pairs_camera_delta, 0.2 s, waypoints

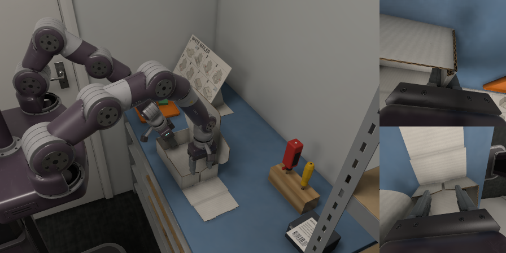R 41 155 1201, -3 78 62, -89 26 -38, 60. L -75 68 1394, 37 58 72, -46 -56 69, 14. Base. Camera 956, 1 -78 -63

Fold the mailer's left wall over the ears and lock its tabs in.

R: position x=-2 y=+8 z=+5 rotation rx=-0.3 ry=-0.3 rz=+0.5 grip=+1 | L: position x=-2 y=+13 z=+11 rotation rx=+0.0 ry=-0.2 rz=+0.4 grip=-4 | base forward=+0 left=+0 turn_left=+0.0
